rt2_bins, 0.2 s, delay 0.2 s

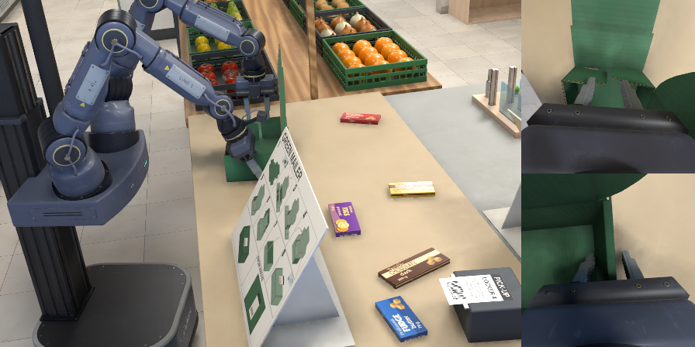R 558 -112 24, 42 6 -90, 7 -100 -3, 48. L 528 129 85, 0 -1 -100, 100 6 0, 45. Base. Camera 797 -1678 859, -13 87 -47, 99 11 -9

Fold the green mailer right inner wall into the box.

0 128 128 128 128 127 128 213 128 128 128 128 128 128 150 128 128 128
